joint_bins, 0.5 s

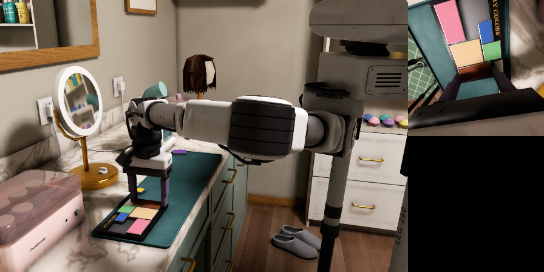R joints -53 105 92 118 78 81 47, 665 -49 30, 0 0 -100, 94 -35 0, 71. Torso joints 530. Camera 612 737 444, -10 -95 -30, -99 10 1

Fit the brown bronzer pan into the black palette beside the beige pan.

128 128 129 128 129 127 128 158 128
